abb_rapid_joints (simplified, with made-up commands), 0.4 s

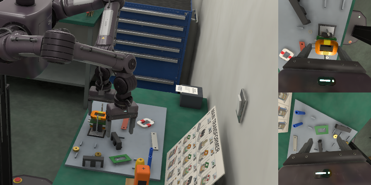R joints 115 37 -127 100 -66 16 30, 497 -205 147, 0 0 -100, -86 -50 0, 83. L joints 112 5 -127 108 -51 11 -80, 387 5 86, 0 0 -100, -100 -1 0, 88. Torso joints 739. Base. Camera 618 -1462 975, -5 89 -46, 99 11 12
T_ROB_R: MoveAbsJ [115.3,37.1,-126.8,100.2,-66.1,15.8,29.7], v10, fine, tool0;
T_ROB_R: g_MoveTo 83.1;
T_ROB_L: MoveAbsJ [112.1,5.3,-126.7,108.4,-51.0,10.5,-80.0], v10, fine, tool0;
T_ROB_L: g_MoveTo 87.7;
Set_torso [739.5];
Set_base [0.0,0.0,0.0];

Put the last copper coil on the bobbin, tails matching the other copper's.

T_ROB_L: MoveAbsJ [110.7,4.8,-127.5,107.6,-50.4,9.6,-80.4], v20, fine, tool0;
T_ROB_L: g_MoveTo 79.4;
